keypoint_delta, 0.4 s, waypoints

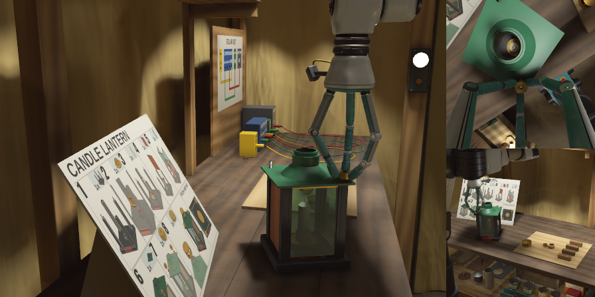R 214 219 791, 0 100 0, 99 0 16, 18, tips 0 -15 199, 14 8 199, -14 7 199. Camera 402, 0 22 98, 100 0 0

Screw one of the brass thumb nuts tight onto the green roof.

R502500501522500524478500476t500519493i478487490m522490492
